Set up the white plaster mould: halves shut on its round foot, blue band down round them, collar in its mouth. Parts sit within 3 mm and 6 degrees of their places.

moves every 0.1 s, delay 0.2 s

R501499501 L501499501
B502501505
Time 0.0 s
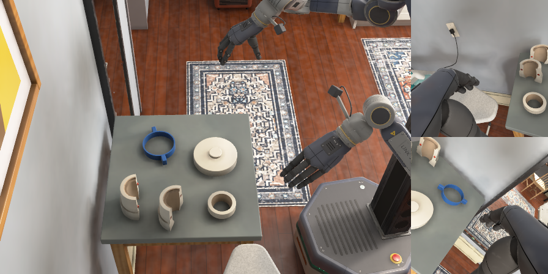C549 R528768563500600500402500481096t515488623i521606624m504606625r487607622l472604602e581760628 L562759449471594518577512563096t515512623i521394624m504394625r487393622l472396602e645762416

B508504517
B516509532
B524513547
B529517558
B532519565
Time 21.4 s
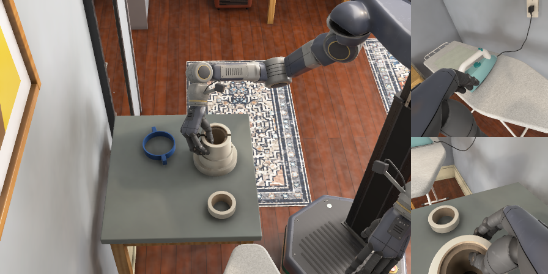C549 R502810506543583466436502423012t515532624i523558625m506560625r490542556l478542551e562794575 L587758388466594505545512589096t515512623i521394624m504394625r487393622l472396602e676761392

R501499503
hold
R501499501
hold
hold
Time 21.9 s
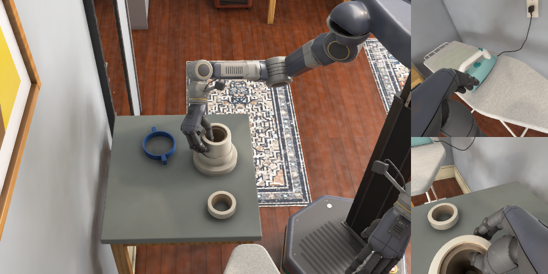C549 R502810507543583466436502423012t515532624i523558625m506560625r490542556l478542551e562794575 L587759388466594505545512589096t515512623i521394624m504394625r487393622l472396602e676761392

R501500501499500500500t501509497i499495498m500495498
R501500501499500499500t500499500i500499500m500499500
Rt500499500i500502500m500502500
Rt500498500i500503500m500503500
Rt500497500i500504500m500504500
Rt500493500i500509500m500508500r500499502l500499501
Rt501489500i500514500m500512500r500497503l500499504
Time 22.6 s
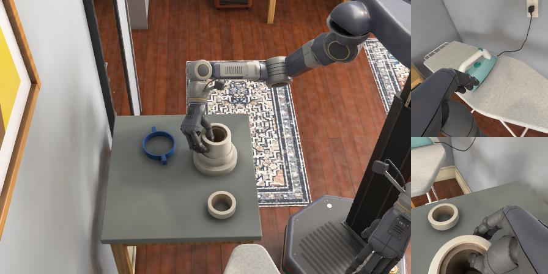C549 R502810507544583465436502423017t514530624i523561625m506563625r490542556l478542551e562794575 L587759388466594505545512589096t515512623i521394624m504394625r487393622l472396602e676762392

Rr500499506l500499503
Rr500499504l501499505
Rr500500503l501499504
R500498500r500500502l501499504
R499494501r500500502l500500502
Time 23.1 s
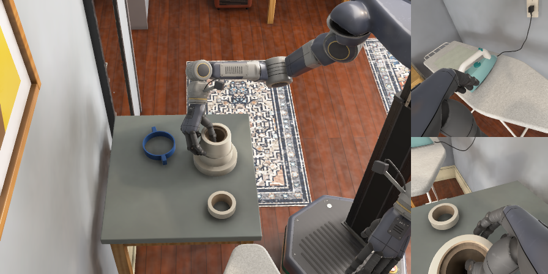C549 R502810507544583465436502423041t515519624i523575625m506575625r490540562l478540556e562794575 L587759388466594505545512589096t515512623i521394624m504394625r487393622l472396602e676761392

R497488503501500501500r500500502
R494478505r500500502l500500501
R491472506502500499500t500504500i501496500m500496500r500500502
R488477504507500495500i501495500
R485484501512500492500t500504500m500496500
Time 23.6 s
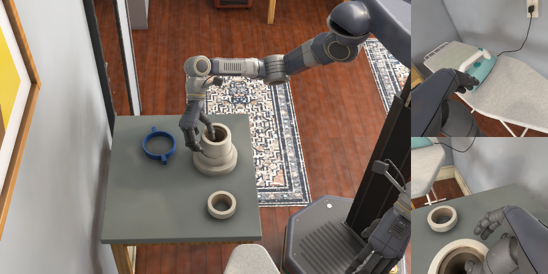C549 R500803509543583466436502423042t515518624i523575625m506575625r490540565l478539559e557790577 L587759388466594505545512589096t515512623i521394624m504394625r487393622l472396602e676761392

R484490500516501492500t500501500i500499500m500499500
R484494499517501494500t500507499i499496499m500497499r500501499l500500499
R485497498517500496500t500501500i499499500m500499500r500501500l501500500
R485499497517500497500t500507499i499495499m500496499r500500499l500500499
R485501497518501500500t500498501i500501501m500501501r500500501l500500501
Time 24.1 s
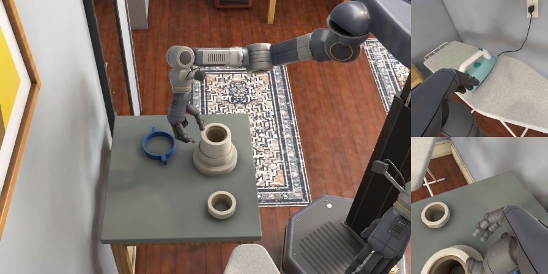C549 R491797510554583487437530428029t515525624i524569625m506570624r490540565l478539559e541773571 L587759388466594505545512589096t515512623i521394624m504394625r487393622l472396602e676762392

R486503497518501502500m500501501e483473481
R487505496518500503500
R488507496517500505500
R489508497516501507500
R490509497516501508500
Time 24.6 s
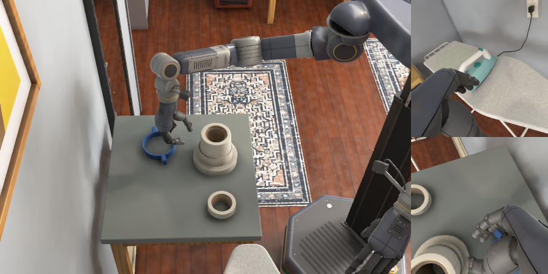C549 R483799509553583516436552443031t515524624i523569626m506570625r490541566l478539560e532759560 L587758388466594505545512589096t515512623i521394624m504394625r487393622l472396602e677761392

R491510497515500510500
R491510497514500511500
R492510497513500512500
R493511497512500514500
R494513498510501515500
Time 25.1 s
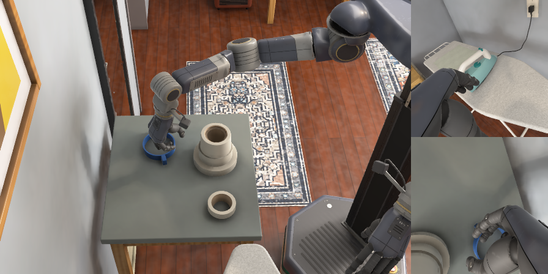C549 R477805508539583539426554460031t515524625i523569626m506570625r490541566l478539560e530757553 L587759388466594505545512589096t515512623i521394624m504394625r487393622l472396602e677761392

R494513498508501516500e501505500
R495513499507500517500e502505504
R495512500505500517500
R496513499503500517500
R497514500502500518500
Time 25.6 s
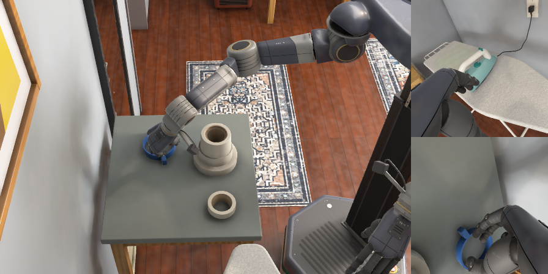C549 R472812507514583554412536468031t515524625i523569626m506570625r490541566l478539560e531760554 L587758388466594505545512589096t515512623i521394624m504394625r487393622l472396602e677761392

R497513501500500518500
R497513501498500516500
R498511501498500513500
R499507502498500509500
R500503502
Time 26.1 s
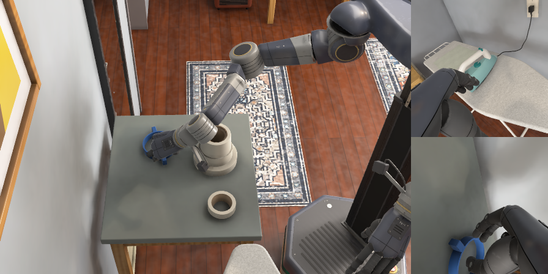C549 R468819507488583554405506469031t515524625i523569626m506570625r490541566l478539560e534767558 L587759388466594505545512589096t515512623i521394624m504394625r487393622l472396602e677761392

R501501501500500501500
hold
R501499500
R501499501
R501503502
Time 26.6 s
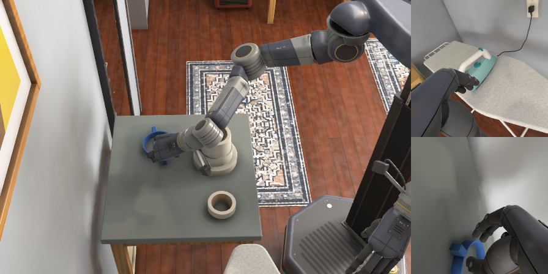C549 R468821507483583553405500469031t515524625i523569626m506570625r490541566l478539560e535768559 L587759388466594505545512589096t515512623i521394624m504394625r487393622l472396602e677761392

R501508504500501500500t500505500i500494500m500495500
R500514506t500506500i500493500
R499518507i500493500m500495500e503505501
R499517507t500505500i500493500m500495500e502504501
R499514506t500504500i500493500m500495500e502504500
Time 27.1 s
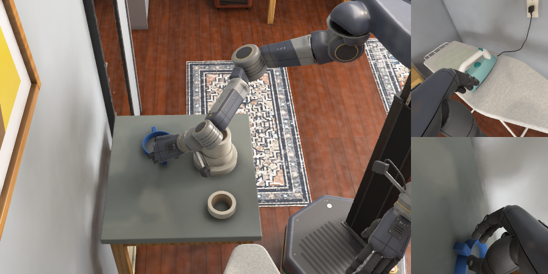C549 R468826508484583553405500470021t515528625i523564626m506565625r490541566l478539560e536770559 L587759388466594505545512589096t515512623i521394624m504394625r487393622l472396602e677761392

R500509504t500505500i500493499m500494500
R500505503t500502500m500494500
Rt500500499i500498499m500494500
Rm500497499
Rt501514496i499494498m500496497r500500499l501500498
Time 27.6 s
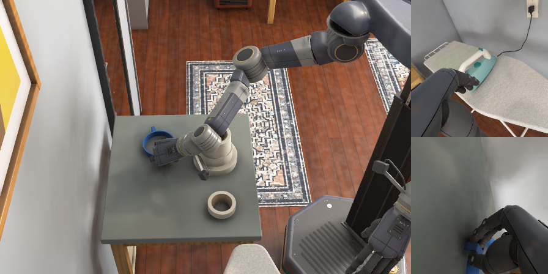C549 R467831510483583553405500470011t515531625i524557626m506558626r490541566l478539560e537772560 L587758388466594505545512589096t515512623i521394624m504394625r487393622l472396602e677761392

Rt503526492i498490496m499493495r500500497l501500497
Rt503528490i498488495m499491495
R501500500t503522493i498489496m499491496r500500497l501500497
Rr500500497
R501497501r500500497l500500498
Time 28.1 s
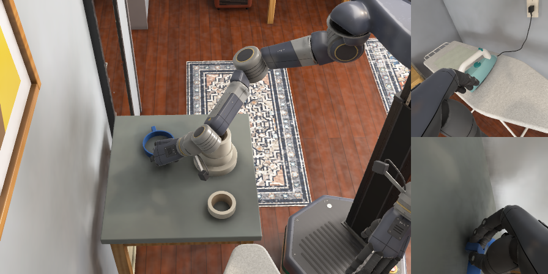C549 R467831510483583553405500470008t514533624i524556625m506557625r490540564l479539557e537772560 L587759388466594505545512589096t515512623i521394624m504394625r487393622l472396602e676762392

R501492501t503524491i497487495m500490495r500500497l500500498
R502483501t504525491m500489495r500500497l500500498
R505474500500499501500t504525490l500501498
R511465499500496501500t503521493i497489496m498491496r500501497l500501498
R517460499501494500500t503522492m498489495l500501498e496485514
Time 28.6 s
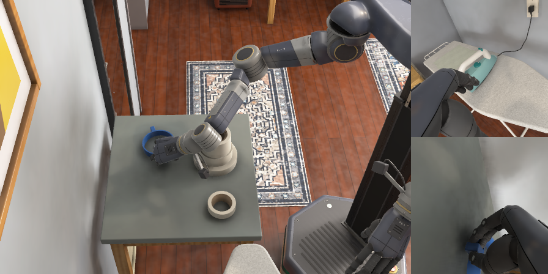C549 R468827510483583553405500470008t515533624i525556626m507557625r490540559l479539554e536770562 L587759388466594505545511589096t515512623i521394624m504394625r487393622l472396602e677761392

R521460499501494500500t504525491i496487495m498488494e496484513
R521464498501495500500t505528489i496485494m499487493r499501499l500501499e498487510
R516474498501496500500t505529488i496485493e499492506
R511485499501497500500i496484493r500502499e498493503
R506493500e499498500
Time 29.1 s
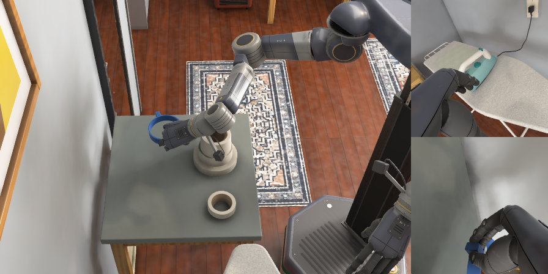C549 R477807509477582552408499460008t515533624i524556626m506557625r490541557l478541551e536764569 L587758388466594505545512589096t515512623i521394624m504394625r487393622l472396602e677761392

Re499499498
hold
hold
R506495500500499500500
R514489498500497500500
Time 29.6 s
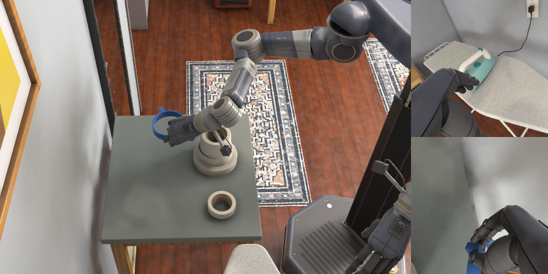C549 R479804509476582552409500458008t515533624i522556626m506557625r490543556l478541551e535763570 L587759388466594505545512589096t515512623i521394624m504394625r487393622l472396602e676761392

R525481496500495501500
R535474495500493501500
R542473494501491501500
R546475493501491500500e498493502
R549481493500491500500e498495498
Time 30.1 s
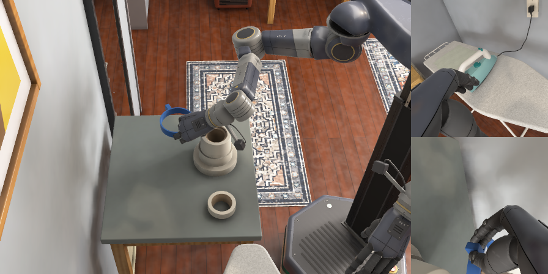C549 R491795507470582549413499450008t515533624i522556626m506557625r490543556l478541551e536761573 L587759388466594505545512589096t515512623i521394624m504394625r487393622l472396602e677761392

R550489492500491500500e497498494
R546499493501492500500e497502492
R538506495501494500500
R525507497500496500500
R513505498500497500500
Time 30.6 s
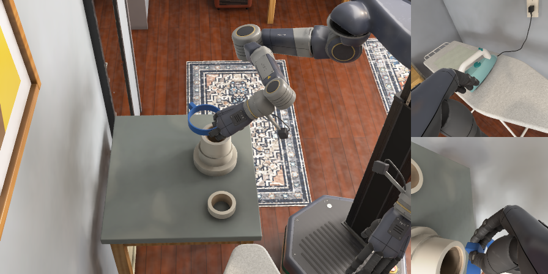C549 R516789502462581544423498436008t515533624i522556626m506557625r490543556l478541551e535761570 L587758388466594505545512589096t515512623i521394624m504394625r487393622l472396602e676761392

R506503500t503525490i499485494m500489494r499500500
Rt502520493i499488495m500491495
hold
Ri497489496
Rt503521493m499490495
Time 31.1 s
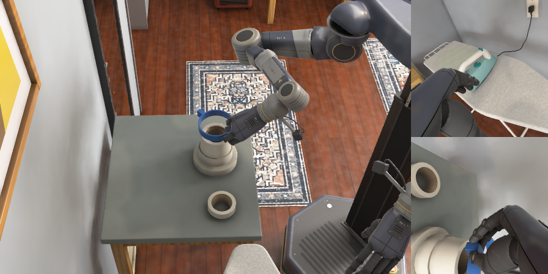C549 R521791501460581543425498433008t514533624i524556626m507557625r490543556l478541551e535762570 L587759388466594505545512589096t515512623i521394624m504394625r487393622l472396602e676761392

R501503501500500501500
R502508501499500502500
R503514501499500503500
R503519502499500503500
R502522502
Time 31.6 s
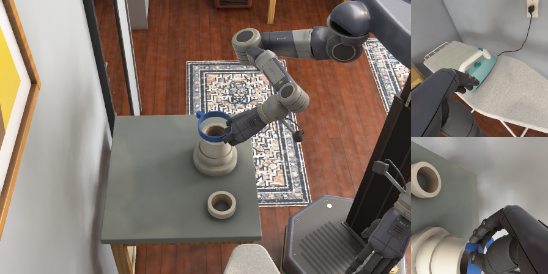C549 R521794501458581542425496433009t514533625i524556626m507557625r490543556l478541551e536764570 L587759388466594505545512589096t515512623i521394624m504394625r487393622l472396602e676761392

R501522501500500501500t504521492e503506502
R500521500e502504501
R500520501e503505501
R501517501
R501514501
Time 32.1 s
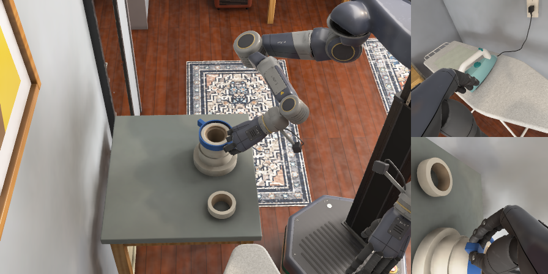C549 R521806501456580542426494433009t514533624i524556626m507557625r490543556l478541551e538767572 L587758388466594505545512589096t515512623i521394624m504394625r487393622l472396602e676761392

R501511501
R501509501
R501506501
R501503501
Rt505521493i497488495
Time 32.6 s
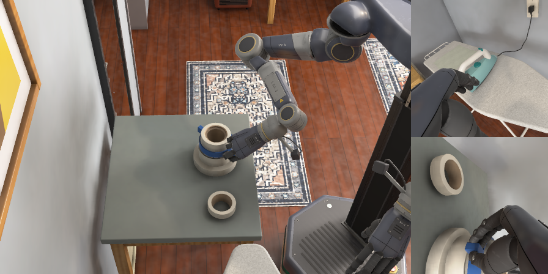C549 R522813502456580542426494433009t514533624i524556626m507557625r490543556l478541551e539770573 L587759388466594505545512589096t515512623i521394624m504394625r487393622l472396602e676762392

R501500500
hold
hold
R501499501499500500500t503516495i498491497m499493497
R501499501499500499500t501506499i499497499m500497499
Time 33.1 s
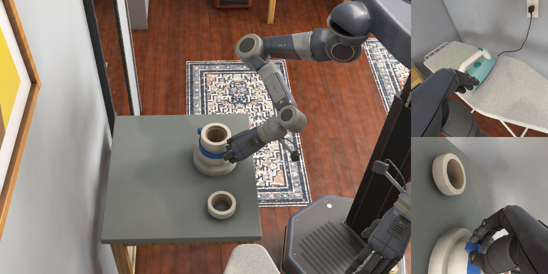C549 R522814501456580542426494433009t515533625i524556626m507557625r490543556l478541551e539770572 L587759388466594505545512589096t515512623i521394624m504394625r487393622l472396602e676762392

R501499501499500499500t500499500i500501500m500501500
Rt500498500i500502500m500502500
Rt500497500i500503500m500503500
R500500501t501496500i500504500m500504500
Rt501491500i500512500m500510500r500498504l500500503
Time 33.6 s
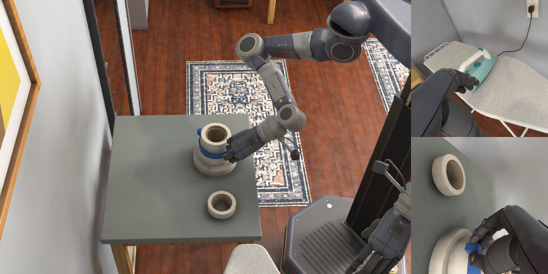C549 R522814501457581541426494434013t514530625i524558626m507559626r490543556l478541551e540770573 L587759388466594505545512589096t515512623i521394624m504394625r487393622l472396602e676762392

Rt501495500r500499503l500499503
Rr500498507l501498506
hold
Rr500500504l500500503
R501498500r500500502l500500502
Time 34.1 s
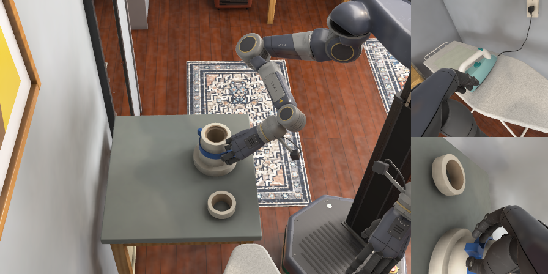C549 R521814502457581541426494434031t515523625i524570626m507569626r490541562l478540556e540770574 L587759388466594505545512589096t515512623i521394624m504394625r487393622l472396602e676762392

R502494499501500501500r500500502
R504489498
R506482494501499500500l501500501
R506477488500497499500t500498500i500502500m499503500r500500501
R504478476499493498500t500489500i500511500m499511500e490491482
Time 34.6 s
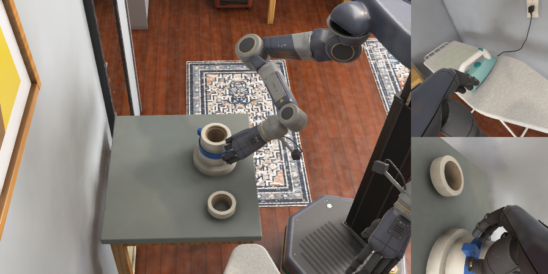C549 R523810501457580541426494433031t515524625i524570626m507570626r490540565l478539559e538769571 L587759388466594505545512589096t515512623i521394624m504394625r487393622l472396602e676762392

R502483466499488496500t500481500i500519500m500519500e490489480
R499493461498485495500t500476499i500524499m500524499e493493483
R495503460498484495500t500479499i500524498m500525499e496497488
R492513462498484495500t500484499e498500492
R490521467498484494500t500490499i500507499m500508500e500502496
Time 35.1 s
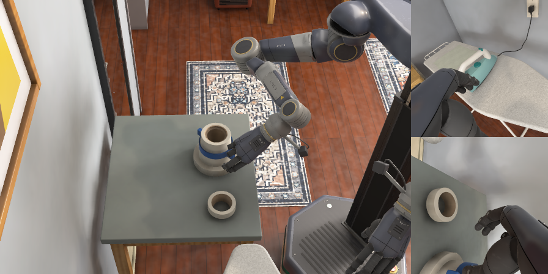C549 R523803483455584531440498420076t515502625i524593626m506593626r490540566l479539560e534766561 L587759388466594505545512589096t515512623i521394624m504394625r487393622l472396602e676761392

R490526473498485494500t500496499e501504501
R490526479498486495500
R492520487498490497500
R495513494499494499500
R498506499
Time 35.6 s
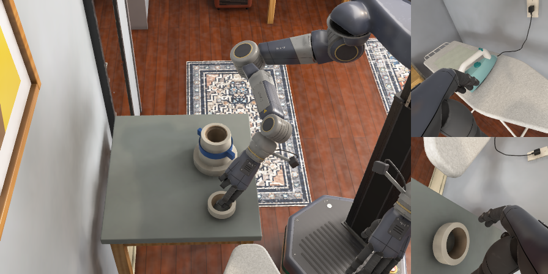C549 R518814466457589517464501407096t515489623i524605624m506605625r490540566l479539560e535767560 L587759388466594505545512589096t515512623i521394624m504394625r487393622l472396602e676761392

hold
hold
hold
R500505501499500499500
R499510502
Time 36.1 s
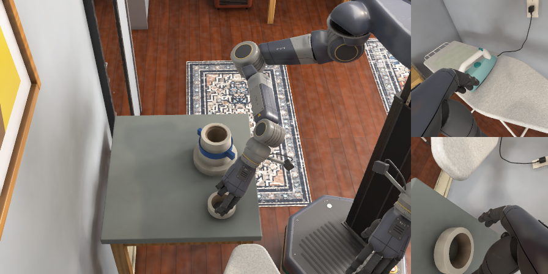C549 R517817465457589515467500406096t515489623i524605624m506605625r490540566l479539560e535767560 L587759388466594505545512589096t515512623i521394624m504394625r487393622l472396602e676761392

R497516503
R496521503500499500500t500508501i500494501m500496500
R496520502t500509501i500492501m500495500
R496516502i500493501m500495500e502504500
R497510502t500505500i500495500m500495500
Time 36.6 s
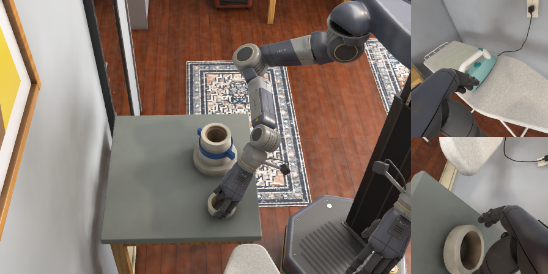C549 R515826466457589514468500405090t515496624i524599625m506602625r490540566l479539560e537772562 L587759388466594505545512589096t515512623i521394624m504394625r487393622l472396602e676762392

R499505502t500501500i500496500m500495500
R500503501i500496500m500495500
R500501501i500501500m500495500
Rm500495500
Rt500503500i500499500m500499500
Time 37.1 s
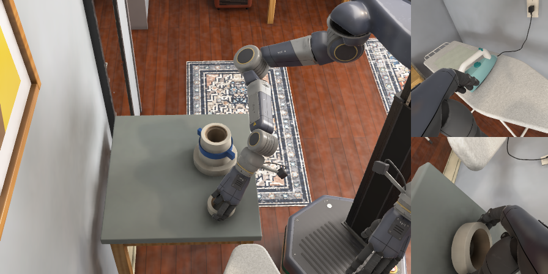C549 R514829466457589514468500405083t515497624i524596625m506594625r490540566l479539560e538773562 L587759388466594505545512589096t515512623i521394624m504394625r487393622l472396602e676762392

Rt500509501i499495500m500498500r500500499l500500499
Rt500515501i499492501m500495500r500500497l500500497
Rt500516501m500493500
R501496501t500513501r500500497l501500497
R501492501r500500497
R500484503t500511501l501501498
R500476507m500494500r500500497l500500498
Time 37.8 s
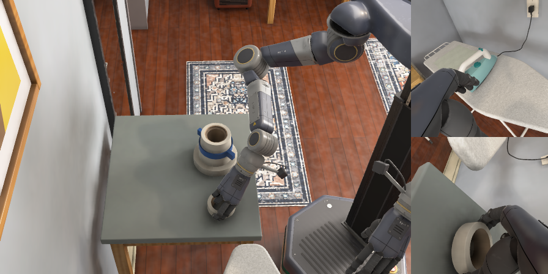C549 R514828466457589514468500405080t515499624i524594626m506594625r490540563l479539556e537772562 L587759388466594505545512589096t515512623i521394624m504394625r487393622l472396602e676762392

R500467514i500494500l500500498
R499461520t500511501m500495500r500501497l500500498e495477518
R498459525i500495500r500501497l500501498e497475523
R498459528e500476526
R498462532r500501498l500501499e504477529
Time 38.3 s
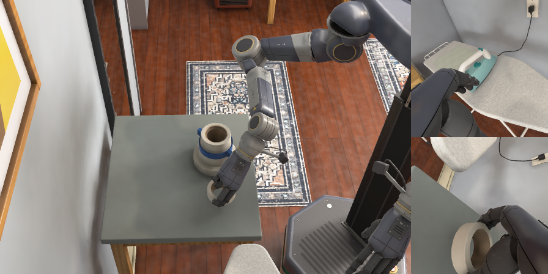C549 R513812473457589514468500405080t515499624i524594625m506594625r490541558l479540553e536762571 L587759388466594505545512589096t515512623i521394624m504394625r487393622l472396602e677761392

R498464535500501500500l500501499e508477532
R497468538r500501499
R497474541t500510501r500502499
R497482544
R497490545
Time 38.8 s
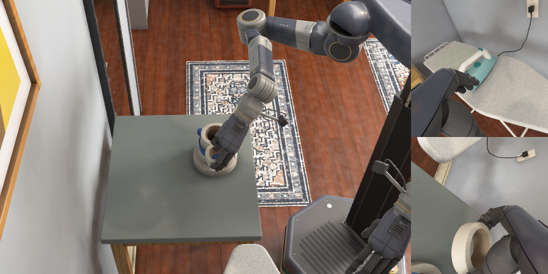C549 R512793492457589514468499405080t515499624i524594625m506594625r490542556l478542551e542751590 L587759388466594505545512589096t515512623i521394624m504394625r487393622l472396602e676762392

R497500540e531496533
R497507532
R498508521
R499506511
hold
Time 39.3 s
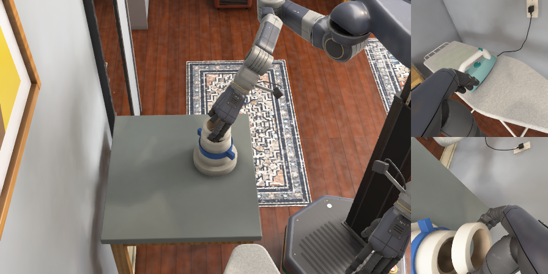C549 R510791513457589514467500405080t515499624i524594625m506594625r490543556l478542551e558751607 L587758388466594505545512589096t515512623i521394624m504394625r487393622l472396602e676762392

R501500501
hold
hold
R501501500
R501505500500500501500
R502508500
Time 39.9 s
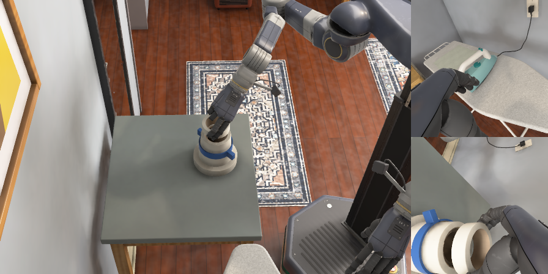C549 R510793515457589515467500405080t515499624i524594625m506594625r490543556l478542551e559751607 L587759388466594505545512589096t515512623i521394624m504394625r487393622l472396602e676762392

R502510500500500501500
R501509500
R501508500
R501505500
R501503501
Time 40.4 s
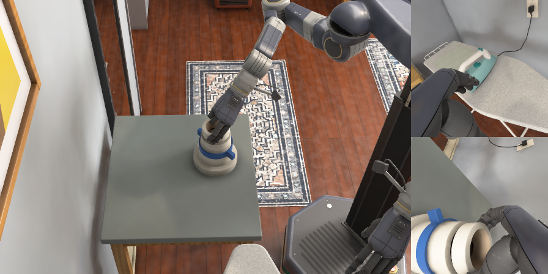C549 R510798514456589515467500405080t515499624i524594625m506594625r490543556l478542551e560755607 L587759388466594505545512589096t515512623i521394624m504394625r487393622l472396602e676762392

hold
hold
R501499500500500499500t501508501i499496501m500497500
Rt500503500i500499500m500499500
R500499501500500499500t500499500i500501500m500501500
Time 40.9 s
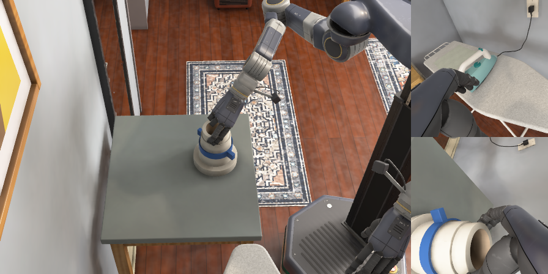C549 R510799514456589515467500405080t515499624i524594625m506594625r490543556l478542551e560756607 L587759388466594505545512589096t515512623i521394624m504394625r487393622l472396602e676762392

Rt500498500i500502500m500502500
Rt500497500i500503500m500503500
Rt500496500i500504500m500504500
Rt500493499i500509499m500509500r500498504l501498502
R501500500l501497503
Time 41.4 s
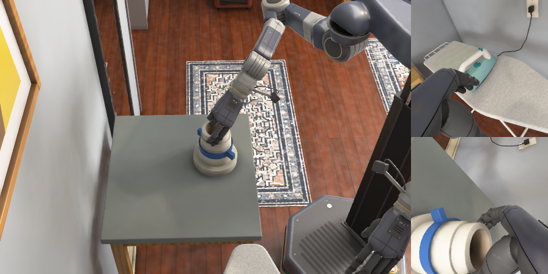C549 R510799515457589515467500405088t515495624i524598625m506597625r490543556l478542551e560755607 L587759388466594505545512589096t515512623i521394624m504394625r487393622l472396602e676762392

Rr500498507l500498505
Rr500500504
R502496500500500501500r500500502l501500503
R504491500499500502500r500500502l501500502
R507483500
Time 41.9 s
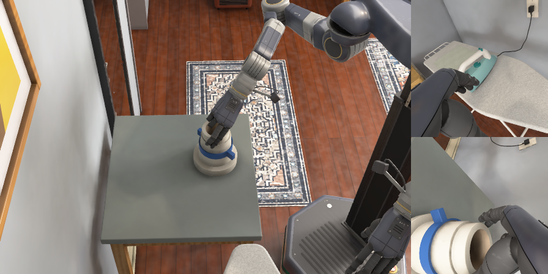C549 R510799514457589515467500405096t515489623i524605624m506605625r490541562l478539557e560755607 L587759388466594505545512589096t515512623i521394624m504394625r487393622l472396602e676762392

R510475501r500500502l500500502e497483501
R519470504r500500502
R528469508
R535471512r500499501
R537474515
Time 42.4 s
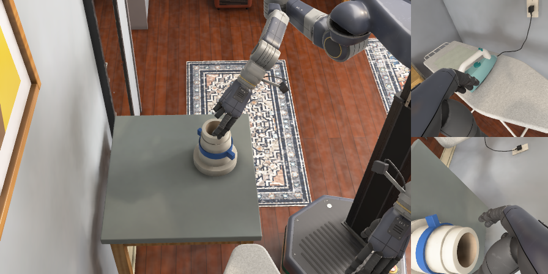C549 R518785516456589514467499405096t515489623i524605624m506605625r490541565l479539559e562748610 L587759388466594505545511589096t515512623i521394624m504394625r487393622l472396602e676761392

R535480515
R531484513e521486511
R523489509e515490507
R515494506e510496504
R507497503
